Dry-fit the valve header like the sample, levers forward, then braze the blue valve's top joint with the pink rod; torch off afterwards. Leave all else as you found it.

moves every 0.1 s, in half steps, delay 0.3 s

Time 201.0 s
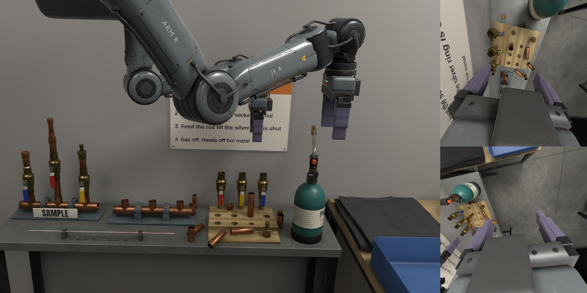C518 R566567486500600500501500400094e494538439 L530598576500600500501500400094e447552542

hold
L502500501
L506500506505502496500
L516500512511502490500
L528500516516504484500
L539498516522508478500
L547496511524512470500
L554492499521516464500e464492541
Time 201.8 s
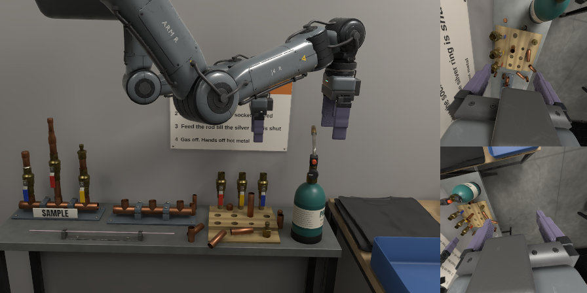C518 R566567486500600500501500400094e494538439 L533599578505600505500506400094e445552545

L558490481516522461500e462490545
L556490456511526458500e459484550
L544492429502530457500e455480553
L529494403492534458500e455478553
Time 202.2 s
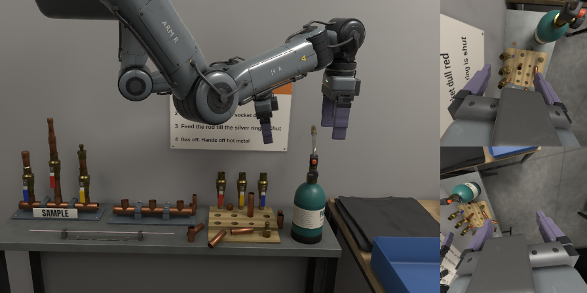C518 R566567486500600500501500400094e494538439 L544597579530593520493523403094e437550556

L510498385483536462500e458476552
L488500375476536470500e461472551
L468502372471536478500e467470548
L453502379468534483500e472470544
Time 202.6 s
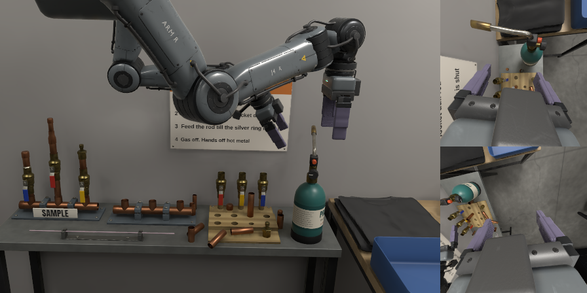C518 R566567486500600500501500400094e494538439 L552596562560579509478527406094e428546568

L445502393469530489500e477474540
L445500412473524495500e482478534
L455498434478518498500e489482523
L471498459485512498500e494488515
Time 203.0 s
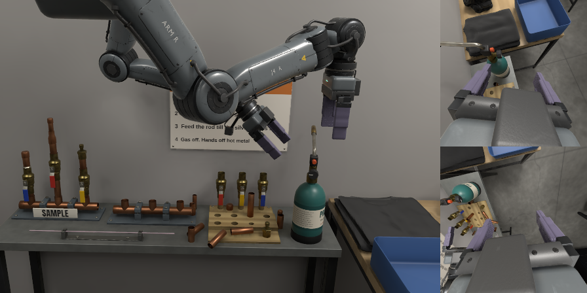C518 R566567486500600500501500400094e494538439 L544596535570567476458512410094e422540577

L485500482493506500500
hold
hold
hold
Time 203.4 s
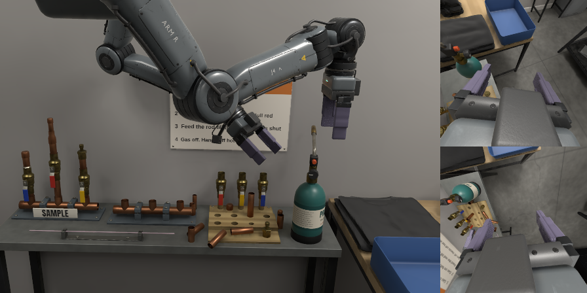C518 R566567486500600500501500400094e494538439 L536596523567562459448500415094e420537581

hold
R501502498
R499508495500502500500
R496520486
R495532474501504498500
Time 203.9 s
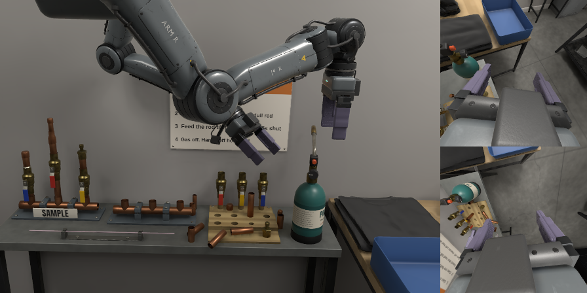C518 R566567486500600500501500400094e494538439 L536596523567562459447500415094e420537581

R492544463501508498500
R486556452501510498500e458528477
R481566445501510498500e445532475
R474574434502512497500e439532466
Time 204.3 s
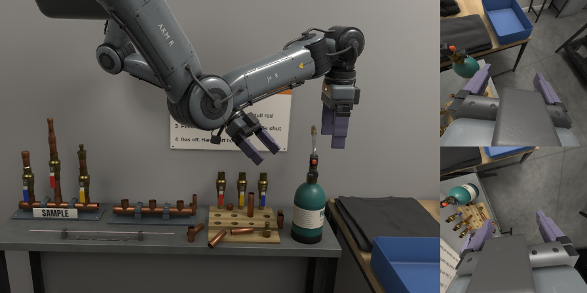C518 R565574480501600500497501400094e490541436 L536596523567562459447500415094e420537581

R469580423500514496500e431532459
R458584413499514495500e421530456
R448586407499514495500e415526452
R438584401499514495500e407518450
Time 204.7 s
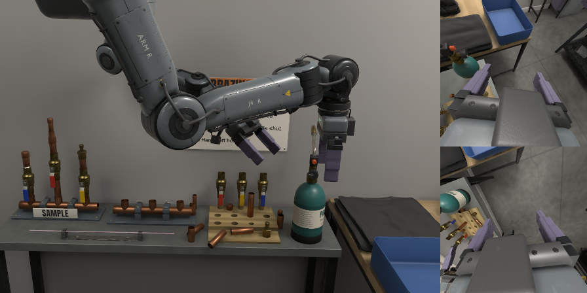C518 R560590466503600501487502401094e477548429 L536596523567562459447500415094e420537581

R430578394497514494500
R422570392495512492500
R415562392495510492500e397496442
R408552392495508492500
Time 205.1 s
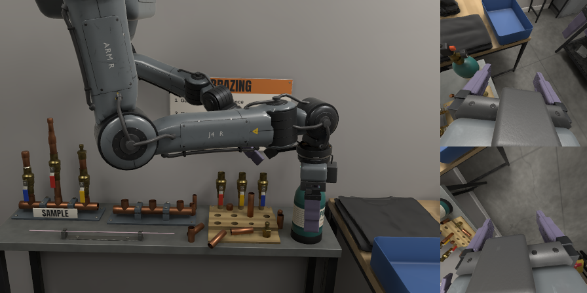C518 R546608444507600499477501403094e456552418 L536596523567562459447500415094e420537581

R403540392495506492500e395476438
R402528403496504495500e401468444
R409516414496500495500e410462447
R412506420496498495500e416456450
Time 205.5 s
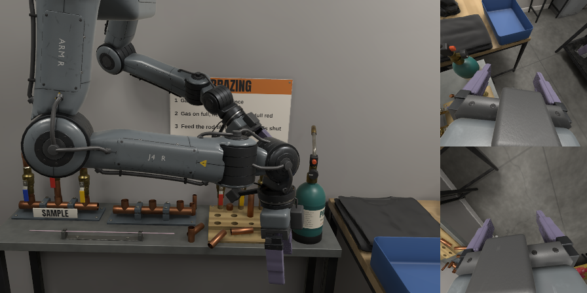C518 R526620420513599495471499404094e432549405 L536596523567562459447500415094e420537581

R413498430498496496500e423452453
R421492442501494498500e433450456
R431488452501494498500e444450460
R439486462501494498500e452452467 L500500500
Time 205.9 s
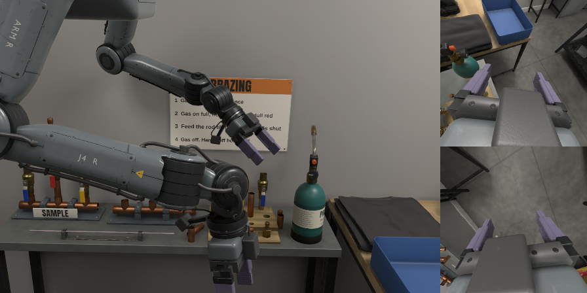C518 R506622403517598492472497404094e413540394 L536596523567562459447500415094e420537581

R446486470502494501500e461458472
R453486477502494501500e470464476
R464488483502496501500e477470480
R472490488502496501500e486476485
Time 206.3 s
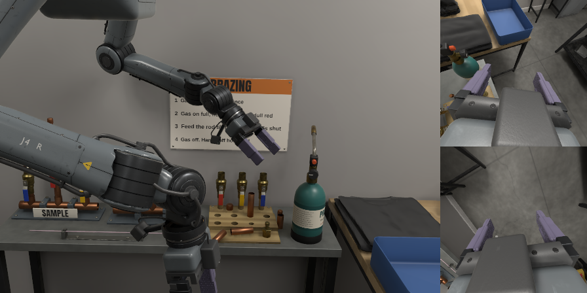C518 R492618394518598495477499403094e402529386 L536596523567562459447500415094e420537581

R482494494e492484490
R492498498
hold
hold
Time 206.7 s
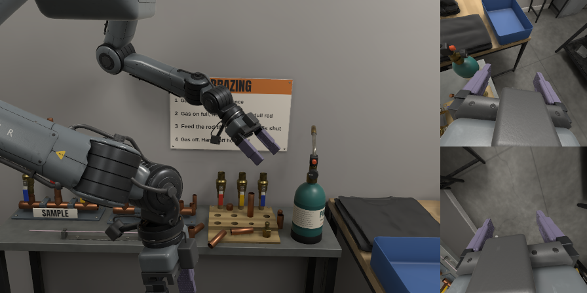C518 R485616391517598496480500402094e398523382 L536596523567562459447500415094e420537581

hold
R500500500 B500500502
B500500507
B500500513
B501499519
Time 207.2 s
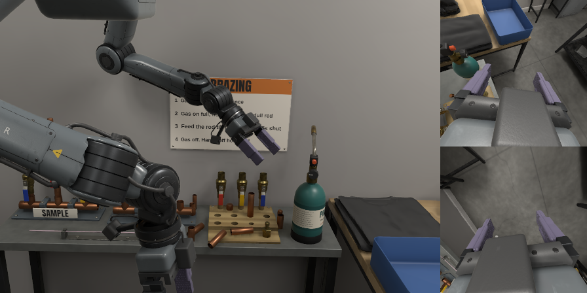C518 R485616391517598496480500402094e398523382 L536596523567562459448500415094e420537581

B501499525
B501499530
B501499534
B501499540
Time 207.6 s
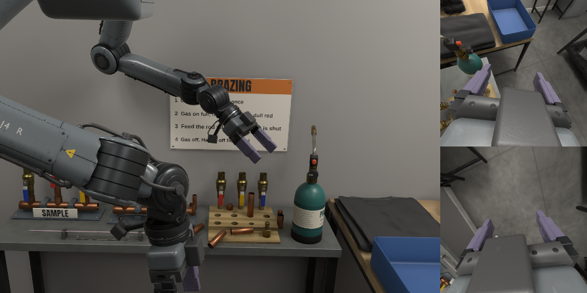C518 R491616393518598497485500401094e404523380 L533596528569562463452500412094e415537579

B502499545
B502499549
B502499553
B502499558
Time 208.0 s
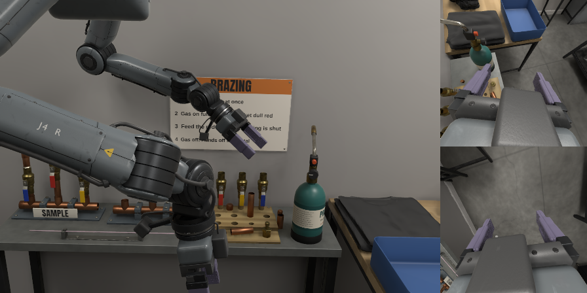C518 R501616400518598499497500400094e417523376 L527596538573562471463500407094e403537575

B502498562
B502498566
B502498569
B502499571
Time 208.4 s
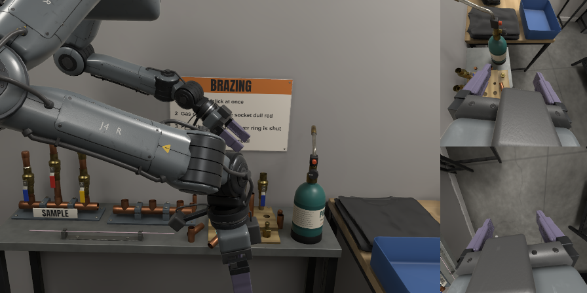C518 R516616411518598502515500401094e437523373 L517596553577562485481500402094e388537567

B502499574
B503498577
B503498579
B503498581
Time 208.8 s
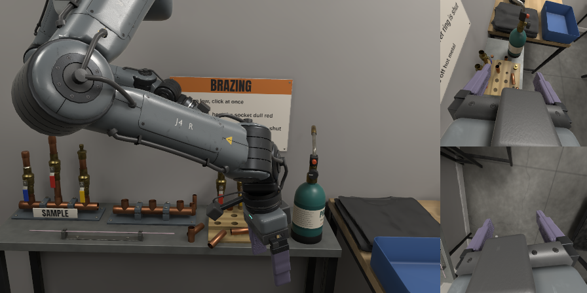C518 R530616429517598506537500407094e462523374 L500596567579562502503500400094e371537552

B502498582
B502498583
B503498584
B503498583
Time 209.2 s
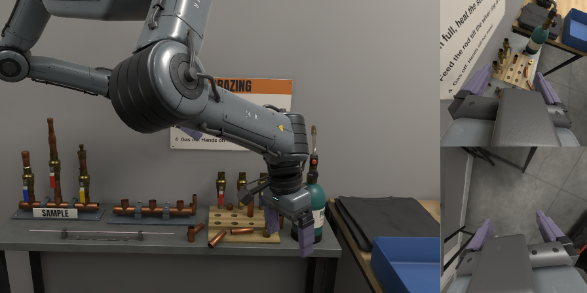C518 R541616452515598510559500419094e489523382 L478596578576562521527500404094e357537532

B503498584
B503498583
B503498582
B502498581
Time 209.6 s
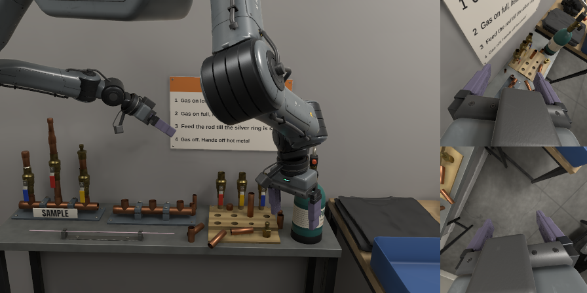C518 R547616478511598514578500437094e514523397 L453596584567562540551500414094e348537508

B502498579
B503498577
B503498574
B502498571
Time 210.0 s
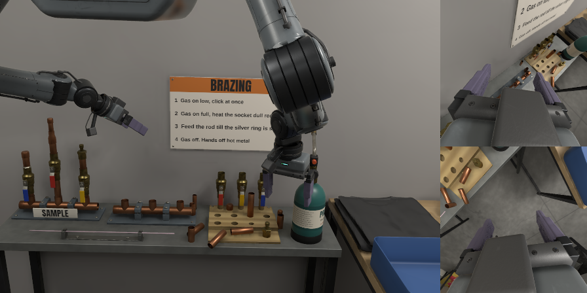C518 R545616504508598516591500458094e534523417 L428596583555562556571500430094e345537483

B502499569
B502499565
B502499562
B502498558
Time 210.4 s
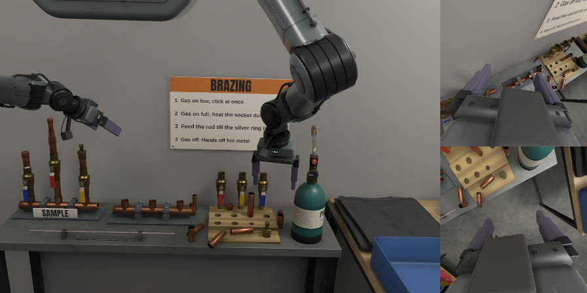C518 R538616526504598517598500480094e547523439 L406596576541562567585500447094e348537461

B502498553
B502499549
B501499544
B501499539
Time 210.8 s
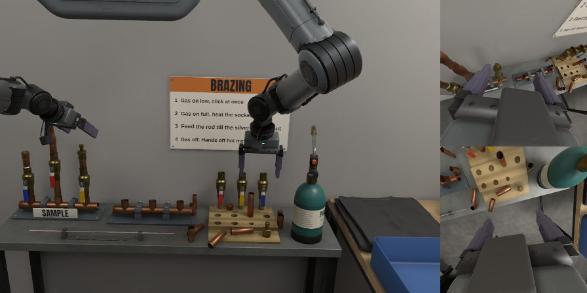C518 R529616543501598518600500498094e553523458 L390596568529562573593500464094e354537444

B501499534
B501499530
B501500524
B501500518
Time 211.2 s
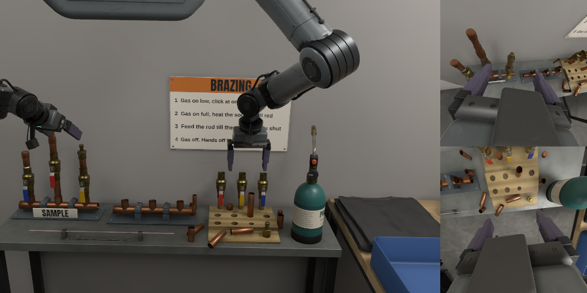C518 R521616553498598518599500510094e556523472 L380596561519562576597500476094e360537433

B500500513
B500499507
hold
hold
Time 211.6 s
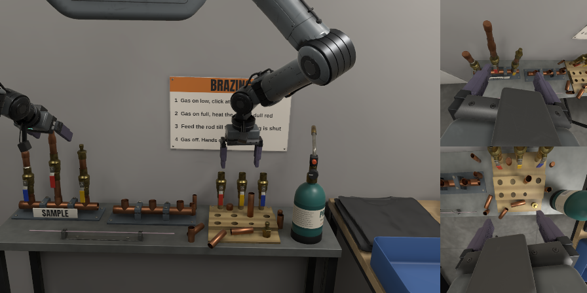C518 R517616557497598518599500516094e556523479 L376596557514562577598500482094e363537428

hold
hold
hold
R500502500 L500502500
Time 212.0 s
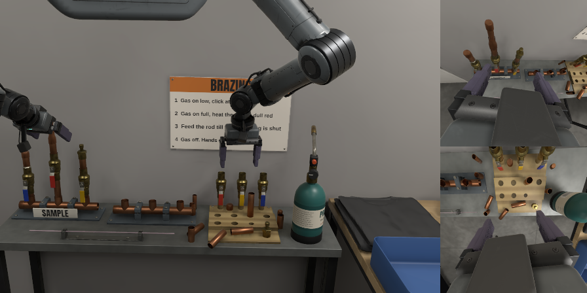C518 R517616558497598518599500516094e557523479 L376596557514562577598500482094e363537428

R500514500e500514500 L500514500e500514500
R500530500e500530500 L500530500e500530500
R500542500e500540500 L500542500e500540500
R500550500e499542502 L500550500e502542501
R500548500e499542502 L500548500e502542501
R500542500e500540500 L500542500e500540500
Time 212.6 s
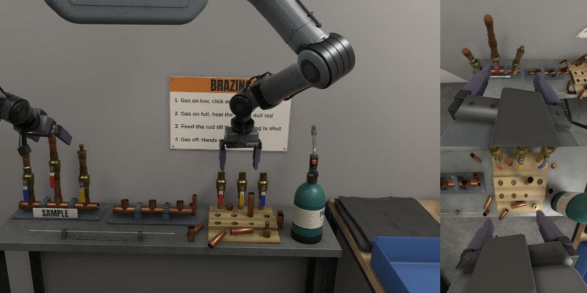C518 R517621558497598518599500516094e556529479 L376601557514562577598500482094e363543428

R500538500e500538500 L500536500e500540500
R500536500e500538500 L500536500e500540500
R500532500e501538498 L500534500e498538499
R500522500e502534497 L500524500e497534498
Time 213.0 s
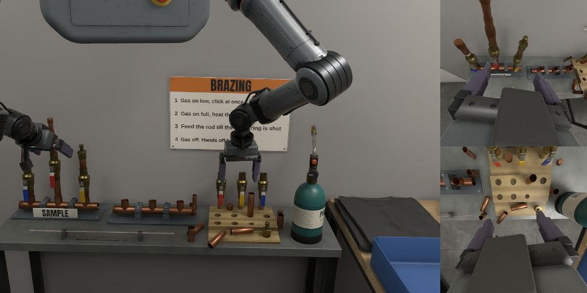C518 R517631558497598518599500516094e556538480 L376611557514562577598500482094e364552428

hold
R500502500
hold
hold
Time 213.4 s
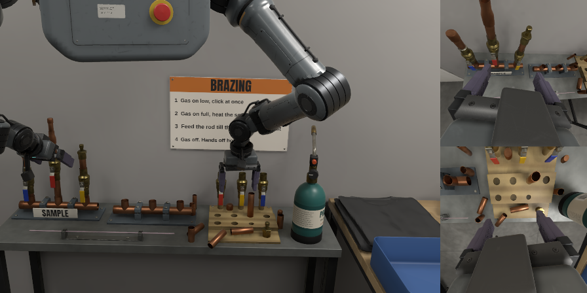C518 R517637558497598518599500517094e557545479 L376617557514562577598500482094e363558428

R500500500
R494504499500500500460
R477516491500500500460
R456530484500500500460
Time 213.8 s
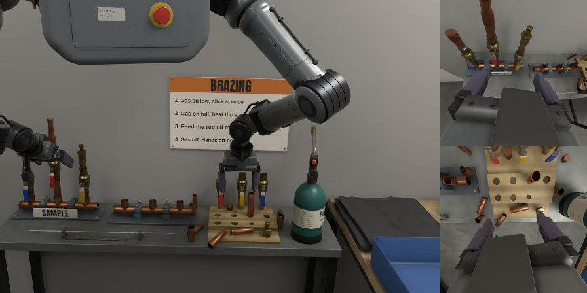C518 R517637558497598518599500516094e557544479 L376617557514562577598500482094e363558428

R434544478
R423552473
R420554471500498500460
R420554471500498500466
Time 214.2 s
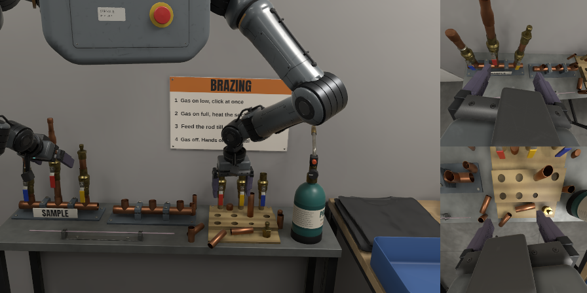C518 R508644554497598517599500516087e554547480 L376617557514562577598500482094e363558428

R420554474
R426548475
R444536481
R463524488500498500500
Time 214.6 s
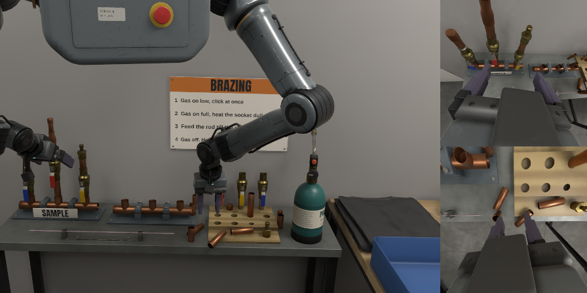C518 R490656548497598517598500517039e548555486 L376617557514562577598500482094e363558428

R485512494
R497502498
hold
R500500500
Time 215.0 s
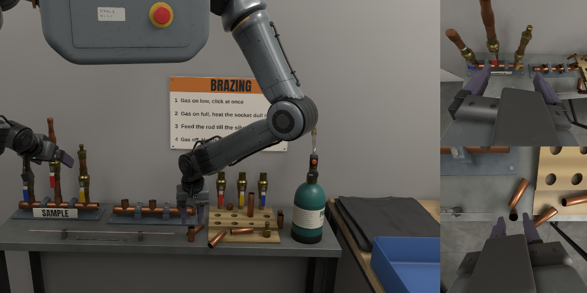C518 R481662545497598517598500518039e543559489 L376617557514562577598500482094e363558428

R502508501
R501524503
R500536504
R500540504
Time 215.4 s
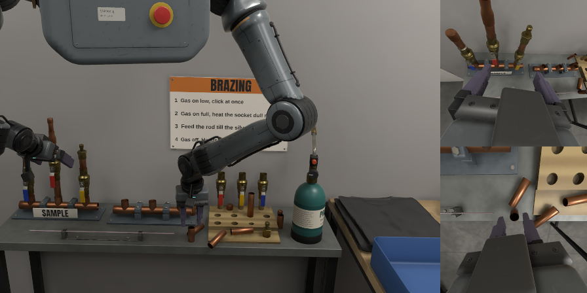C518 R481662545497598517598500518039e542559489 L376617557514562577598500482094e363558428

R501534503
hold
R499504502
R499500502500500500461
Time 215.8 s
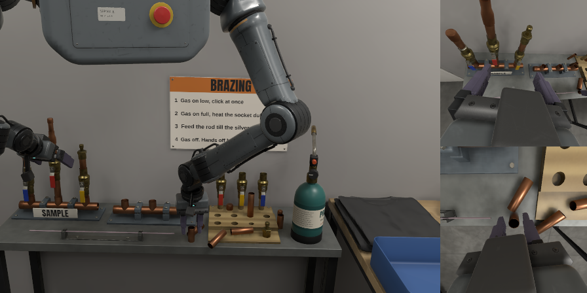C518 R481670546497598517598500518039e539562490 L376617557514562577598500482094e363558428

hold
hold
hold
hold
hold
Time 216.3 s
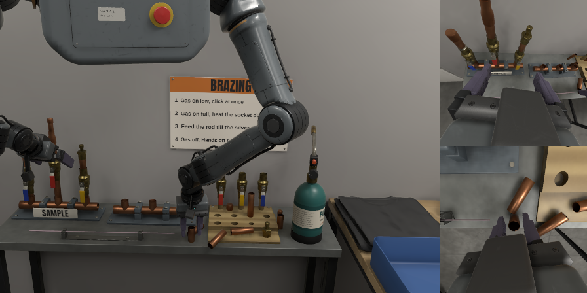C518 R481671546497598517598500518039e538562491 L376617557514562577598500482094e363558428

hold
hold
hold
hold
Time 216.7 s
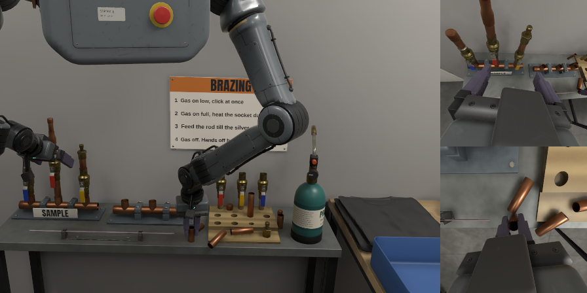C518 R481671546497598517598500518020e538562491 L376617557514562577598500482094e363558428

R500478500
R497458501e521488496
R481452512e511494504
R458454524e492508514
R432462537e470524527
R417472546e452534542
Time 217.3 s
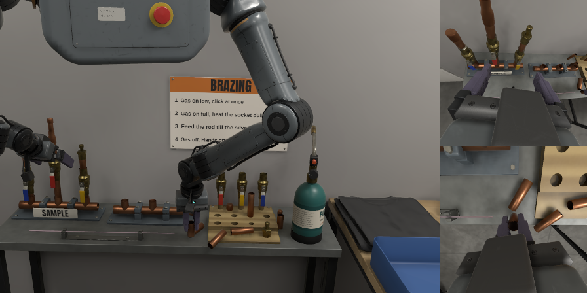C518 R480663547497598517598500518020e541561491 L376617557514562577598500482094e363558428

R411478552e443536550
R411480552e438532554
R411482549e434528554
R410482551e429524553
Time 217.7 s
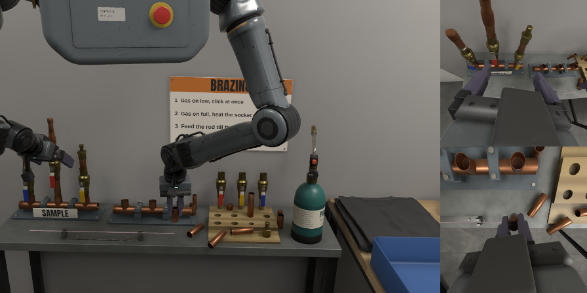C518 R462656557497598517598500518020e531567499 L376617557514562577598500482094e363558428

R410482551e428518555
R410482551e425512553
R411482549e421508551
R416482548e423502548
